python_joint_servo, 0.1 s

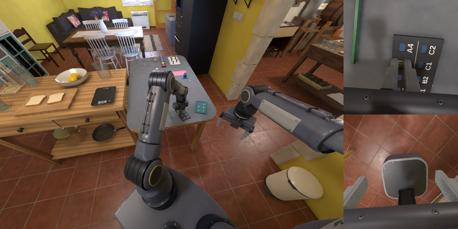R joints -30 36 8 85 -22 73 45, 445 10 243, 0 0 -100, 0 -100 0, 110. L joints 11 50 -14 76 -12 49 54, 548 370 20, 0 0 -100, 91 -41 0, 7. Torso joints 515. Camera 34 49 724, 50 40 -77, 62 -79 0
right.servo_j([-0.516, 0.626, 0.139, 1.476, -0.378, 1.283, 0.790])
right.gripper.move(0.110)
left.servo_j([0.187, 0.881, -0.236, 1.319, -0.204, 0.848, 0.945])
left.gripper.move(0.007)
torso.move(0.515)

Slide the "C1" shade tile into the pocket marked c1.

left.servo_j([0.184, 0.873, -0.237, 1.320, -0.204, 0.856, 0.945])
left.gripper.move(0.005)
